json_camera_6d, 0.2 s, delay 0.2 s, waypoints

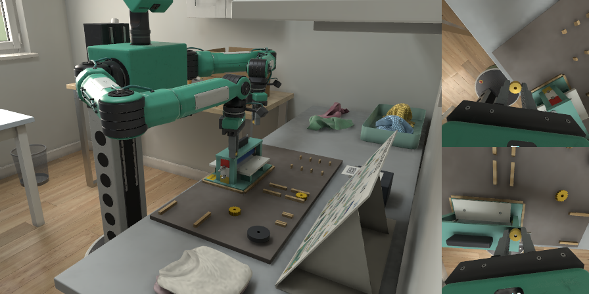R 40 16 1111, -1 93 35, -28 34 -90, 25. L 140 -105 1411, -1 93 36, 24 35 -91, 24. Base. Camera 546, 1 -93 -36
{"right": {"position": [0.040, 0.016, 1.111], "rotation": [0.960, 0.105, -0.261, -0.281, 0.339, -0.898], "gripper": 0.025}, "left": {"position": [0.140, -0.105, 1.411], "rotation": [0.970, -0.081, 0.227, 0.241, 0.348, -0.906], "gripper": 0.024}, "base": [0.000, 0.000, 0.000]}

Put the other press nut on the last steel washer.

{"right": {"position": [0.040, 0.016, 1.111], "rotation": [0.960, 0.107, -0.260, -0.281, 0.335, -0.900], "gripper": 0.000}, "left": {"position": [0.121, -0.108, 1.343], "rotation": [0.971, -0.075, 0.227, 0.239, 0.346, -0.907], "gripper": 0.000}, "base": [0.000, -0.001, -0.001]}
